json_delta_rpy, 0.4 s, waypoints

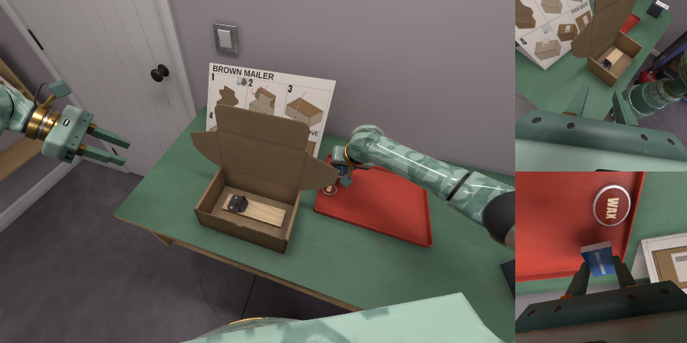R 539 -363 57, 40 -14 -91, 34 94 0, 43. L 504 240 260, 0 -74 -67, -100 0 1, 44. Base. Camera 103 -12 635, 62 -10 -78, -15 -99 0

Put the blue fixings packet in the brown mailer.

{"right": {"position": {"x": -80.1, "y": 16.3, "z": 35.6}, "rotation": {"roll": -1.6, "pitch": 0.3, "yaw": -0.6}, "grip": 0.30}, "left": {"position": {"x": -0.3, "y": 0.2, "z": 0.0}}}
